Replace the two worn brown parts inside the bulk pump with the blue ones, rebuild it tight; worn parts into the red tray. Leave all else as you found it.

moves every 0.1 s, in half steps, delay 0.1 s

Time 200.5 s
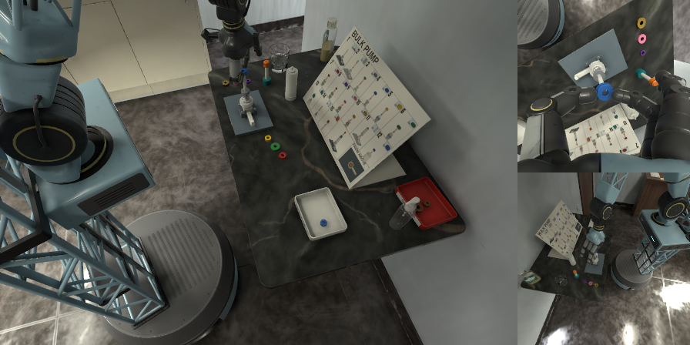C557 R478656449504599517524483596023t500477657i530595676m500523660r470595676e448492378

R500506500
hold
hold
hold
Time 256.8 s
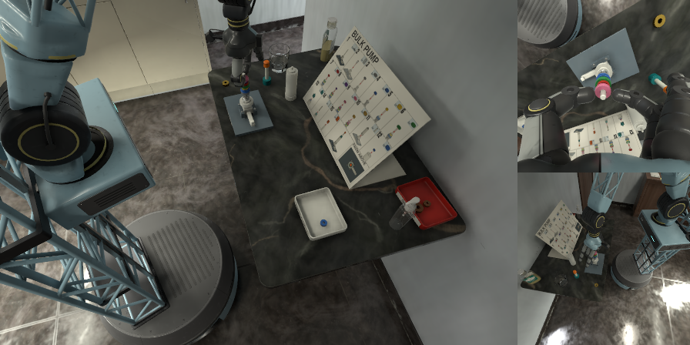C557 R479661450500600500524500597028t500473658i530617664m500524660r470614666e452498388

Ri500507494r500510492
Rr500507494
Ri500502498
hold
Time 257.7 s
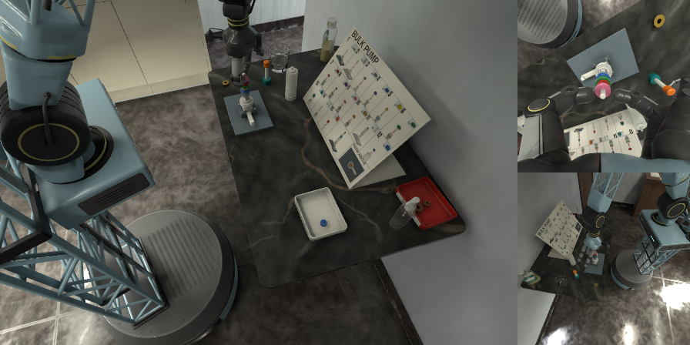C557 R479659450500600500523500597029t500473658i530624657m500525660r470622659e451497387

R497454500500498500500
R494452510500490500500t500501500
R486462522500480500500
R477486538499468502500
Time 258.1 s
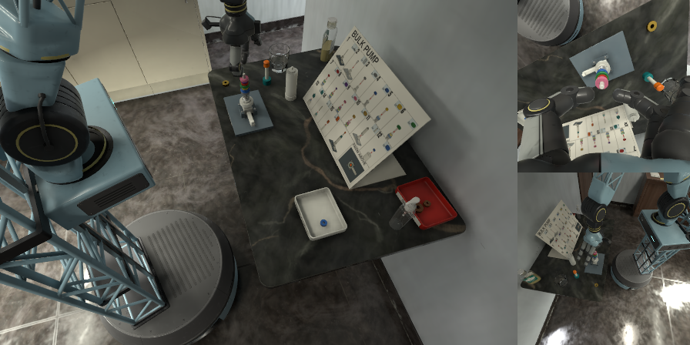C557 R477650452501600500516500599028t500473658i530624657m500525660r470622659e447493383

R473506546499458502500e522518517
R474516549500456500500
R473516543500460500500
R473514543502462501500
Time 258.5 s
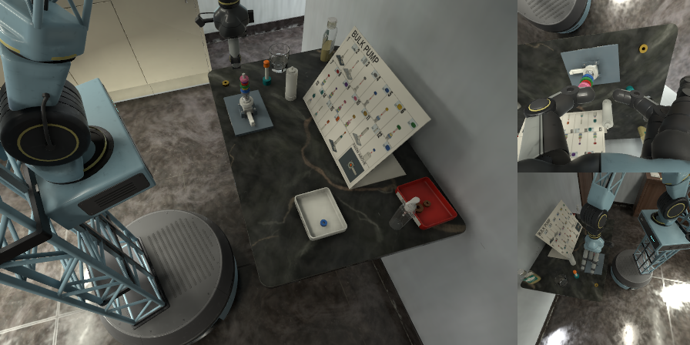C557 R471652464500600499480501598028t500473658i530624657m500525660r470622659e451497388

R473518543502460501500
R479528540500462500500
R476540540500464500500
R472562547500458500500
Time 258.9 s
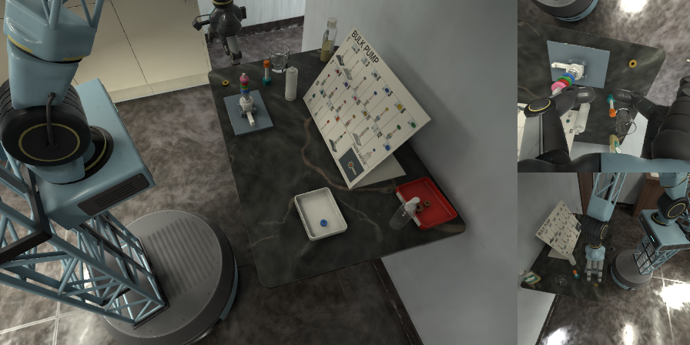C557 R466658472500600499456501590028t500473658i530624657m500525660r470622659e456503395

R468582555501450498500
R466592561503448500500
R464590559503448500500
R468588552501450498500
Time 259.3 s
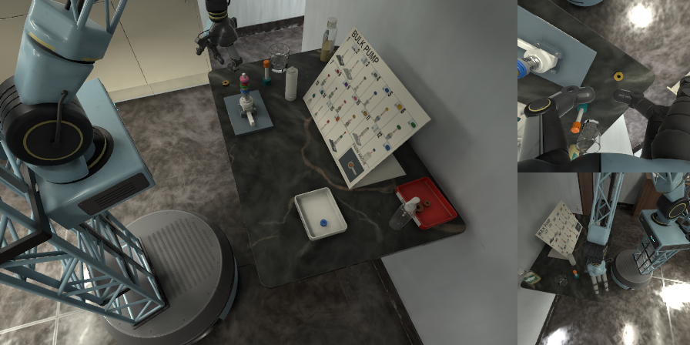C557 R459677484500600499425500566028t500474658i530624657m500525660r470622659e464518411

R471582546501456498500
R482564530501472498500e516554543
R495542512e512532523
R500520500503498500500e502512510
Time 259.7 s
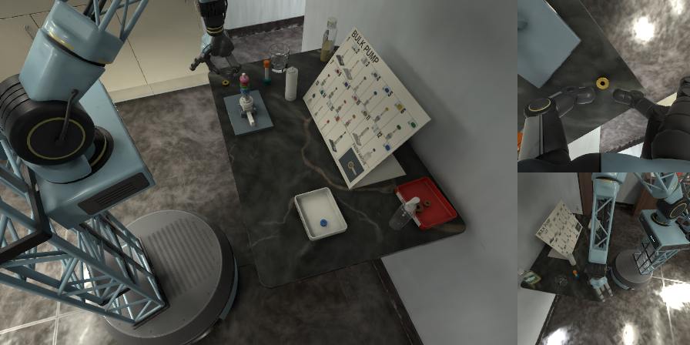C557 R455691491500600499412501548028t500474658i530624657m500525660r470622659e467531422

hold
R500498500
hold
hold
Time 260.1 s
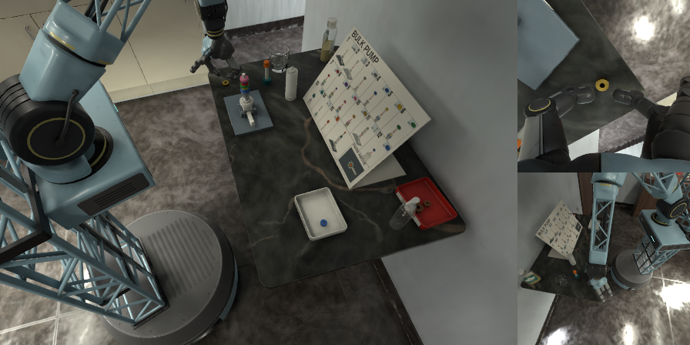C557 R455692491500600500412500548028t500474658i530624657m500525660r470622659e467531422

hold
hold
R502508501
R502518501
R502528501
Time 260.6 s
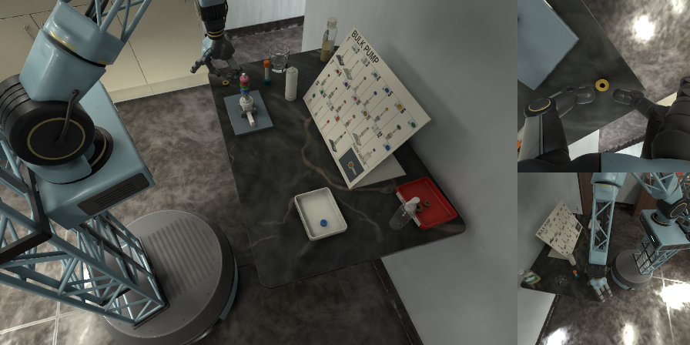C557 R455694492500600500412500548028t500474658i530624657m500525660r470622659e467532423

R501532498
R501526498
R500516500
hold
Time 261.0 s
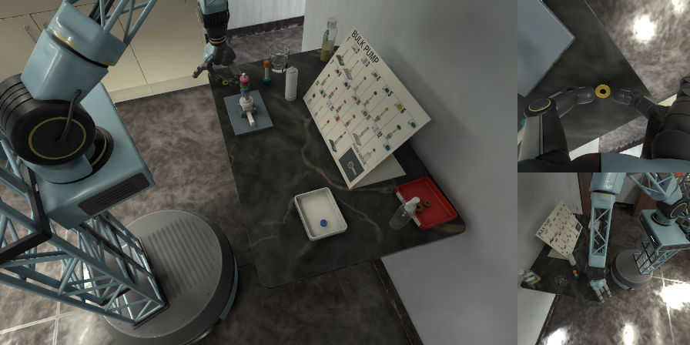C557 R455699492500600500412500548028t500474658i530624657m500525660r470622659e468536426

hold
hold
Rt500503500m500496500r500503498
Rt500505500m500495500
Rm500495500
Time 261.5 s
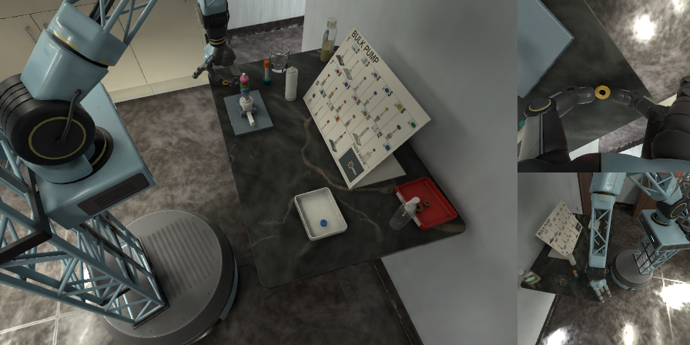C557 R455700492500600500412500548024t500475658i530624657m500522660r470623658e467536426

Rt500504500m500495500
Rt500498500m500498500
Rt500500499i500499501m500497498r500499501
Rt500501498i500494505m500495497r500494505
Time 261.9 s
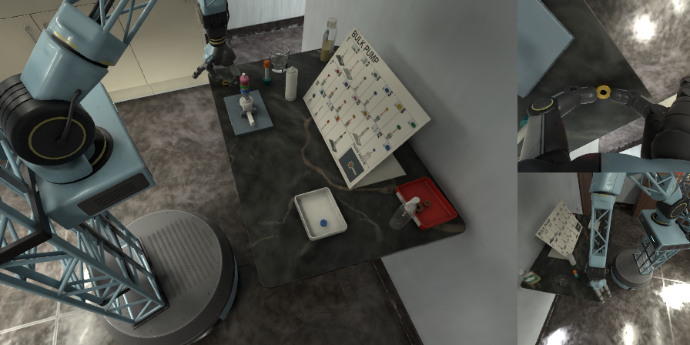C557 R455699492500600500412500548020t500476658i530624657m500519660r470624657e467536426

Ri500493506r500493506
Rt500503499i500492506m500495499r500492506
Ri500492506m500495498r500492506
Rt500504499i500492506m500494498r500492506
